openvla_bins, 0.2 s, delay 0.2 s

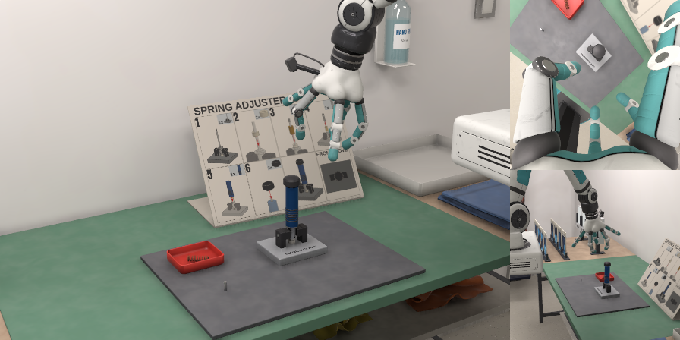R 135 -71 1341, -23 86 47, 92 2 40, 79, tips 0 -48 146, 113 -37 129, 28 38 146, -28 39 147, -112 -37 129. Camera 1417, -2 -94 -33

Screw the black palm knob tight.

128 127 127 128 128 128 128 128 128 128 128 128 128 128 128 128 128 128 128 128 128 128
